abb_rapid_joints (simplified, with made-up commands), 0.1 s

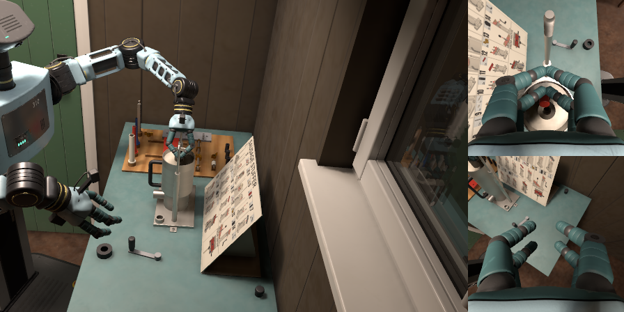R joints 83 74 -57 98 -70 75 -114, 534 -290 1147, 46 54 -71, 76 -64 0, 28, tips 19 -22 131, 19 22 131, -19 22 131, -19 -23 131. L joints 112 53 -110 93 -53 59 -133, 548 155 1042, 18 -57 -80, -95 -30 0, 0, tips 19 5 128, 19 -6 127, -19 -6 128, -19 6 127. Torso joints 677. Base. Camera 918 -950 1870, -14 81 -57, 96 26 13
T_ROB_R: MoveAbsJ [83.4,73.9,-57.3,97.9,-69.7,75.1,-114.1], v10, fine, tool0;
T_ROB_R: g_MoveTo 28.4;
T_ROB_R: Set_thumb [18.7,-22.2,130.9];
T_ROB_R: Set_index [18.6,22.3,130.8];
T_ROB_R: Set_middle [-18.6,22.2,130.8];
T_ROB_R: Set_ring [-18.6,-22.6,130.9];
T_ROB_L: MoveAbsJ [112.4,53.3,-110.1,92.7,-53.2,58.8,-133.1], v10, fine, tool0;
T_ROB_L: g_MoveTo 0.0;
T_ROB_L: Set_thumb [18.6,5.2,127.7];
T_ROB_L: Set_index [18.6,-6.4,126.7];
T_ROB_L: Set_middle [-18.6,-6.2,127.5];
T_ROB_L: Set_ring [-18.6,5.7,127.0];
Set_torso [677.3];
Set_base [0.0,0.0,0.0];

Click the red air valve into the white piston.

T_ROB_R: g_MoveTo 28.6;
T_ROB_R: Set_index [18.6,22.4,130.7];
T_ROB_R: Set_middle [-18.6,22.9,131.0];
T_ROB_L: MoveAbsJ [111.5,52.7,-109.6,90.8,-51.3,60.2,-133.8], v80, fine, tool0;
T_ROB_L: g_MoveTo 17.1;
T_ROB_L: Set_thumb [18.1,15.4,131.1];
T_ROB_L: Set_index [18.6,-17.8,131.4];
T_ROB_L: Set_middle [-18.6,-11.3,131.0];
T_ROB_L: Set_ring [-18.6,10.8,131.4];
